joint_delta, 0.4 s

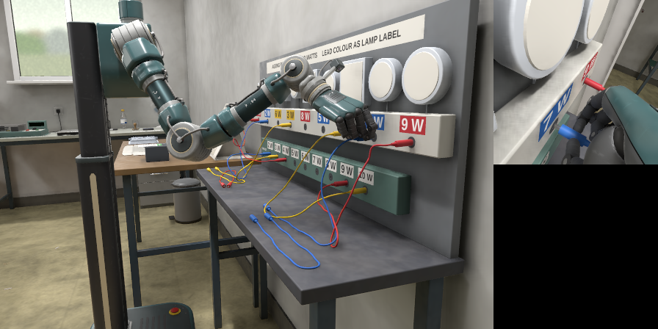R joints 22 27 24 93 -7 -79 57, 560 -549 984, 42 -3 -91, 19 -98 12, 2, tips 19 34 106, 19 57 108, 6 45 63, -10 43 56, -22 42 51. Torso joints 752. Base. Camera 124 -1269 1085, 22 96 -18, 97 -23 -3

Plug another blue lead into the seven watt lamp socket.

R512499492487494504503498t500508497i501491495r500500500l501499501 B500500500
